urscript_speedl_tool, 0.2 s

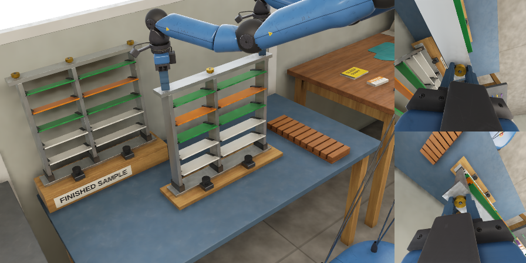R 212 584 1534, 0 100 0, 9 0 -100, 28. L -155 584 1275, 0 100 0, 11 0 -99, 28. Base. Camera 1074, -4 52 85, 100 7 0

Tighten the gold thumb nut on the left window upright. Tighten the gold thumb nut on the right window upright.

speedl(in_tool([0.000, 0.000, 0.000, 0.00, 0.00, 0.05]), a=5) # right
rq_move(139) # right
speedl(in_tool([0.000, 0.000, 0.000, 0.00, 0.00, 0.04]), a=5) # left
rq_move(138) # left
set_base([0.000, 0.000, 0.00])
